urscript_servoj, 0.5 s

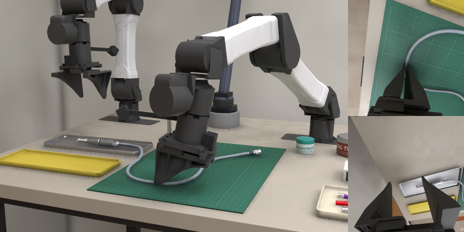R joints 3 -5 110 75 89 2, 266 -284 116, 0 2 -100, -1 100 2, 75. L joints 16 59 43 73 80 116, 559 86 16, 4 -19 -98, -99 -16 -1, 6. Camera 1300 502 308, -87 -45 -20, -46 89 -1
servoj([0.0531, -0.0786, 1.9210, 1.3009, 1.5527, 0.0432]) # right
rq_move(0) # right
servoj([0.2803, 1.0304, 0.7501, 1.2711, 1.3996, 2.0207]) # left
rq_move(236) # left

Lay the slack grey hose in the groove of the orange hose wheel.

servoj([0.2805, 0.8935, 0.8296, 1.3155, 1.3124, 1.9844]) # left
rq_move(247) # left
